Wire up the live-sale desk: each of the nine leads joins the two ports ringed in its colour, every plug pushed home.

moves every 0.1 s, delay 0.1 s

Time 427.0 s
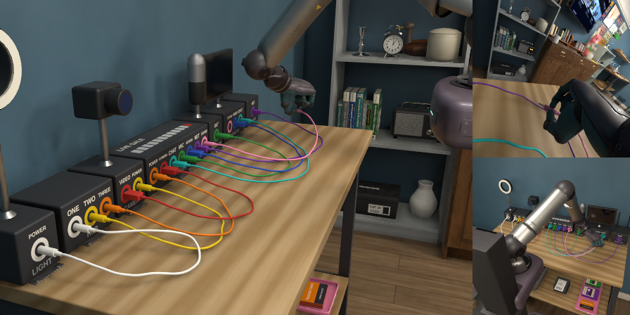C519 R546581588516592535577466554000t518536606i519554608m507545562r490543556l478542551e568474531

R461509481508462495500t501508496m500500501
R465511484507467496500t501510495i501490494
R465514487505477498500i500491494
R462517490503486499500t501507497i501493496
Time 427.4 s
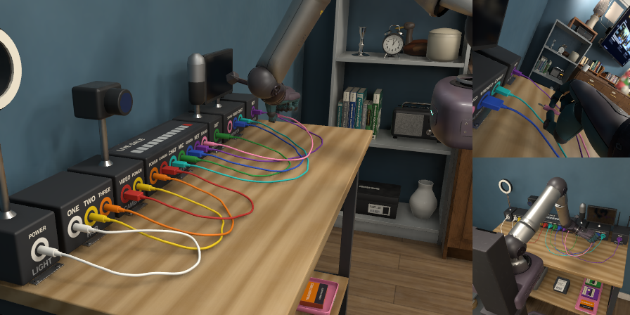C519 R532584582504588547543456579000t518536606i519554608m507545563r490543556l478542551e561474522

R458518494
R457517499
R463514502
R472510504
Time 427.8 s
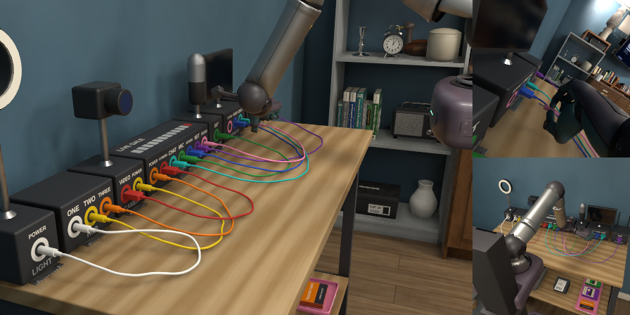C519 R518590580499587550532453582000t518536606i519554608m507545563r490543556l478542551e554482520

R484505504
hold
R498500501
hold
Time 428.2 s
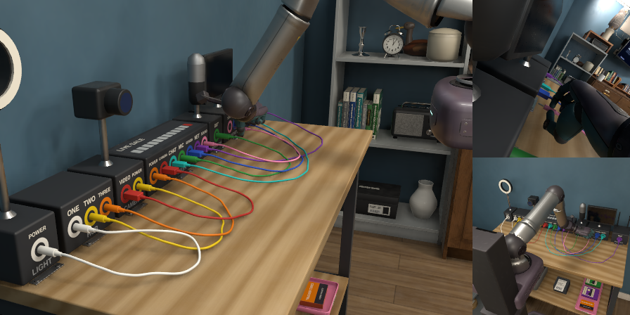C519 R510592581499587550533453582000t518536606i519554608m507545563r490543556l478542551e552488520

hold
hold
R500499502
R498499503
R496499505
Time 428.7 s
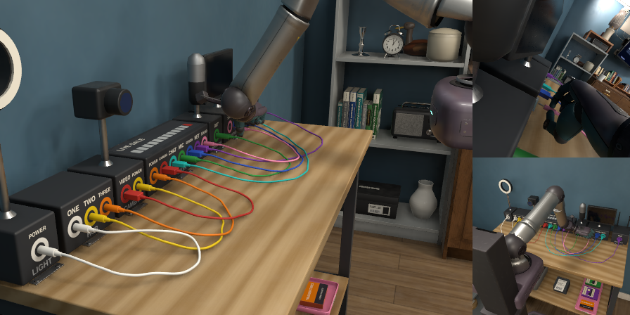C519 R510593581499587550532453582000t518536606i519554608m507545563r490543556l478542551e552488520

R495499504
hold
hold
hold
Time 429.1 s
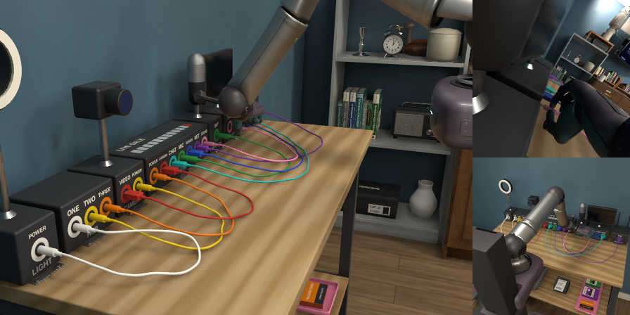C519 R508593583499587550533453582000t518536606i519554608m507545563r490543556l478542551e551489520

hold
R500500501
R499500501
R498500501
R498499501
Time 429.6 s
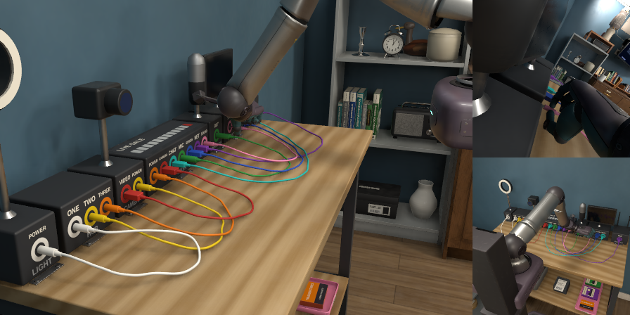C519 R508593583499587550533453582000t518536606i519554608m507545563r490543556l478542551e551489520

R497499501
R497499501
hold
Rt501508496i501491494
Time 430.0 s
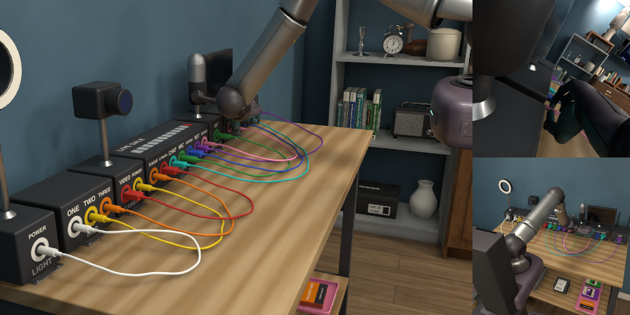C519 R507593583499587550533453582000t518536606i519554608m507545563r490543556l478542551e551490520

Rt502510495i502490493
Rt502512494i503488492
Rt502514493i503487491
Rt503516491i504485489
R499499501t503517490i504484488
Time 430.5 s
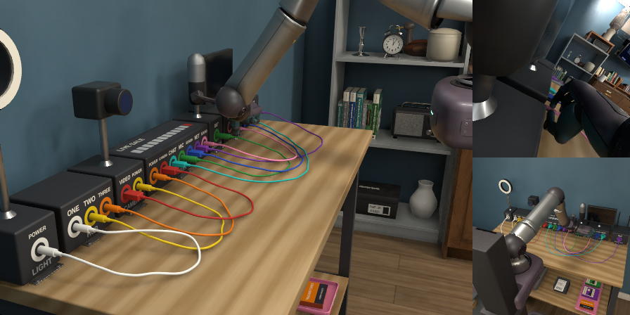C519 R507593583499587550532453582000t518536606i519554608m507545563r490543556l478542551e551490520

R497499501t503518490i504482488
R496498502
R495498502
R495498502
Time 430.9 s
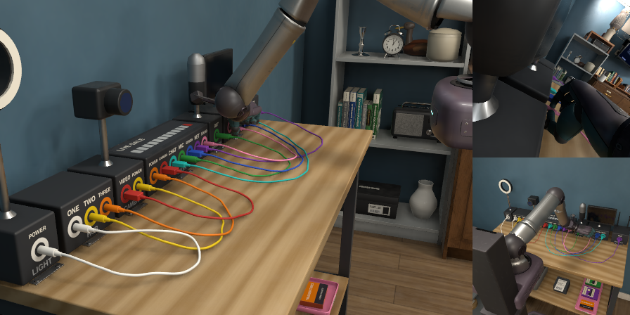C519 R506593583499587550532453582000t518536606i519554608m507545563r490543556l478542551e551490520

hold
hold
hold
R496499501
R494499502
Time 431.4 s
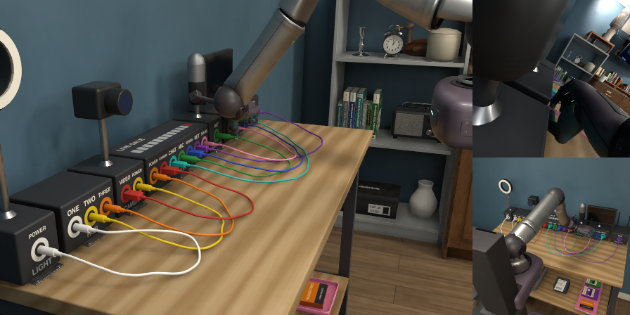C519 R506593584499587550532453582000t517536606i519554608m507545563r490543556l478542551e551491520

R492499502
R490498502
R489498502
R489499502
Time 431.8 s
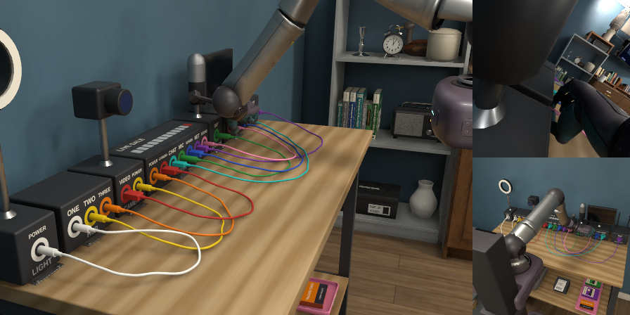C519 R505592584499587550533453582000t515537605i519554608m507545563r490543556l478542551e550492520

R490499501t505518489
hold
R492499501
hold
hold
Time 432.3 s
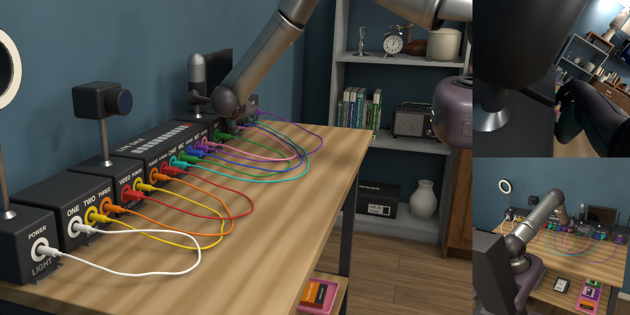C519 R504592584499587550533453582000t513537605i519554608m507545563r490543556l478542551e550492520

R492499500498499501500
R491498500497499501500
R490498499500499500500
R489499499504499498500
R488499499503499499500
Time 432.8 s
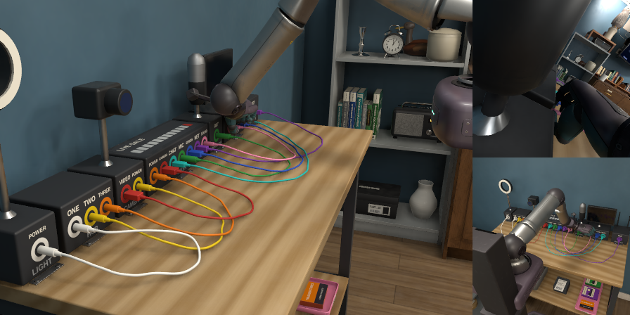C519 R503592584498587549533454583000t513537605i519554608m507545563r490543556l478542551e551492520

R490499500499500500500
R491499500497500502500
R491499500497499501500
hold
